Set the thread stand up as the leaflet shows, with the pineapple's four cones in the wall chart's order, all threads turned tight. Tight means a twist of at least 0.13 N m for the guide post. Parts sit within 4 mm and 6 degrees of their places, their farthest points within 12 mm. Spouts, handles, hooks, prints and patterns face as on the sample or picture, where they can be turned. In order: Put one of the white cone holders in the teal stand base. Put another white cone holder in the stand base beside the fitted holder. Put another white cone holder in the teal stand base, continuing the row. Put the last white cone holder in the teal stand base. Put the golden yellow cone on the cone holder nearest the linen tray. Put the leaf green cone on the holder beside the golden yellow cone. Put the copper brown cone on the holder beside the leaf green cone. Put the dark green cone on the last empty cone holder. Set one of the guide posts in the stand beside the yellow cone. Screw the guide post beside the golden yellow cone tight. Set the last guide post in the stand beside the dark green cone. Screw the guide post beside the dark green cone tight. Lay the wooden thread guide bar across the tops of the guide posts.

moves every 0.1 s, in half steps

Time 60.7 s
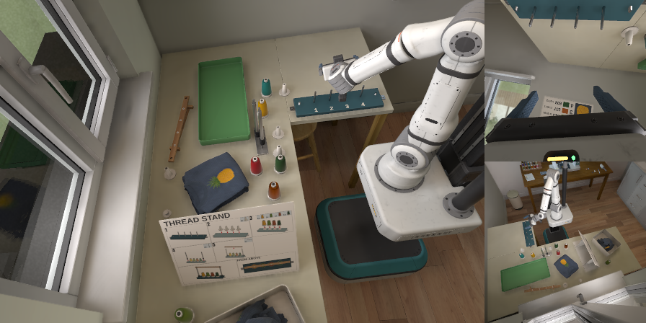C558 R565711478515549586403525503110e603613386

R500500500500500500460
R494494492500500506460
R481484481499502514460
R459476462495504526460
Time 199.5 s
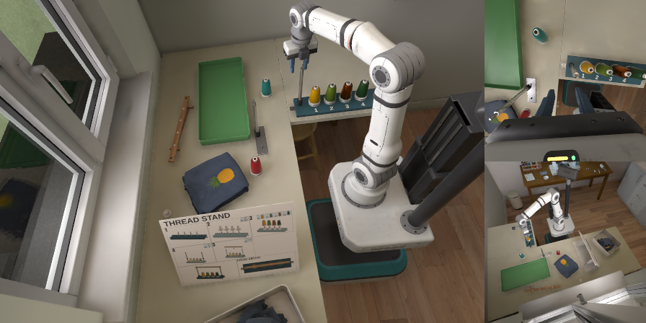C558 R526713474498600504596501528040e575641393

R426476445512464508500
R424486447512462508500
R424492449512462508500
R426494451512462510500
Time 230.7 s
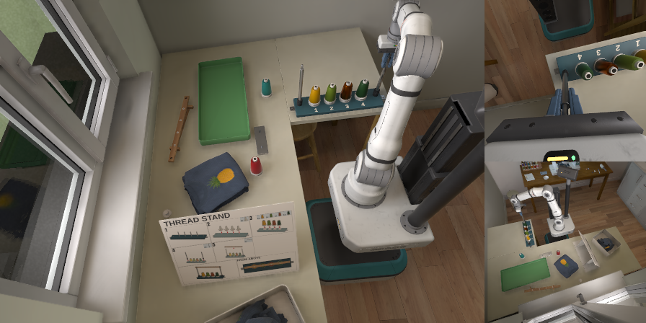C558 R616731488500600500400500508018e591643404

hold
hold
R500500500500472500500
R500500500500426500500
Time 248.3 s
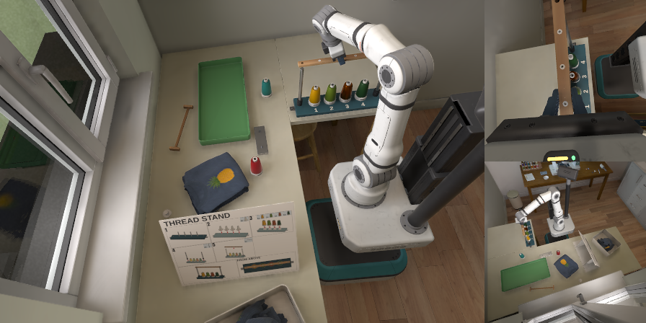C558 R571717486539591518506516402023e579640391

R500520500
R500522500
R500522500
R500518502
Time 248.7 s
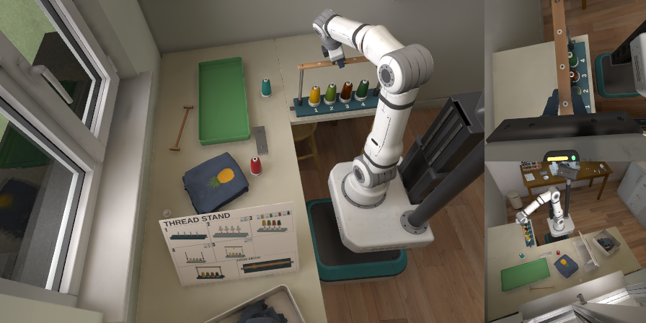C558 R571720486537591518506517402023e579641391

R500514502
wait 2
R500502502500500500537
R498498500
R492482498
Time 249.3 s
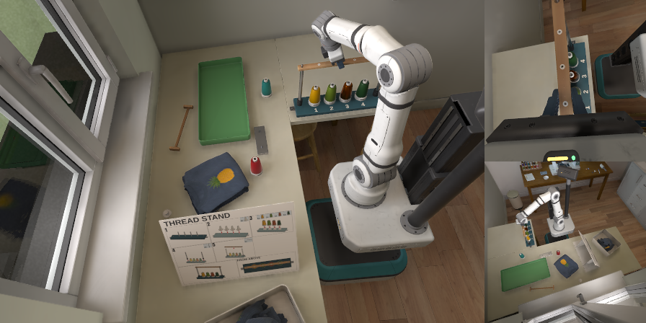C558 R571721486539591517506516402024e579641392

R484462493
R473434487
R465416483
R461412483
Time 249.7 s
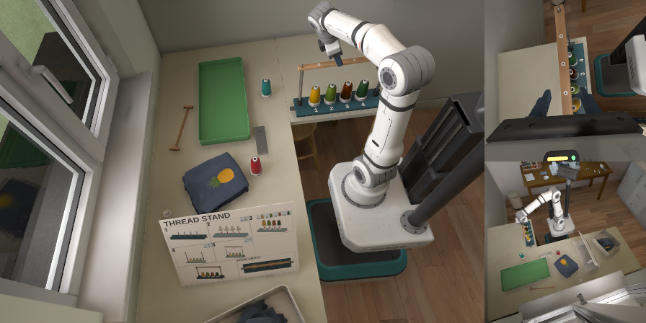C558 R566710484539590518506517402060e579640389

R465424485
R476442489
R486462493
R494482496
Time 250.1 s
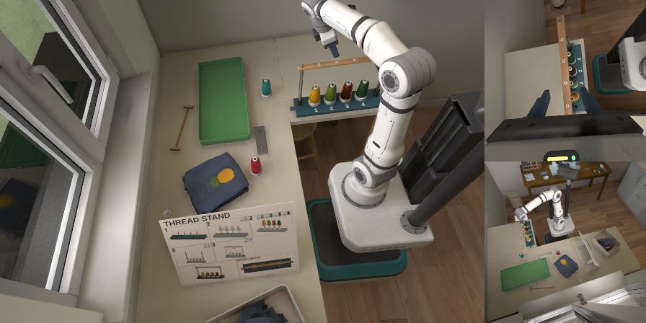C558 R560697481539590518506517402060e579640387

R496494498
hold
R500500500
hold
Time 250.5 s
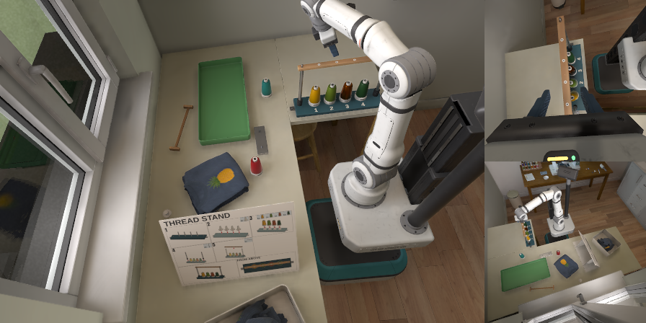C558 R560696481539590518506517402060e579640387

hold
hold
hold
hold
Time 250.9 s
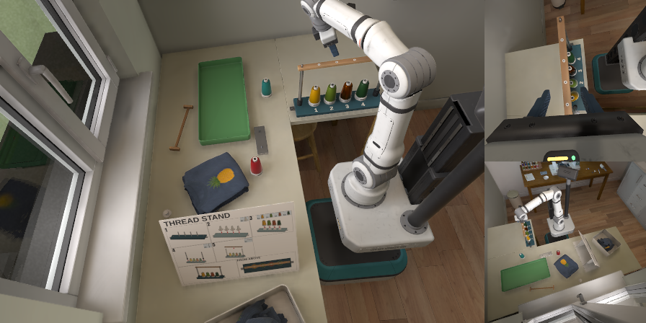C558 R560696481539590518506517402060e579640388

hold
hold
hold
hold
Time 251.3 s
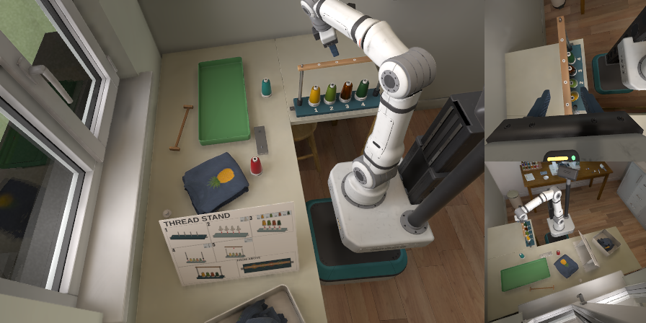C558 R560696481539590518506517402060e579640388

done
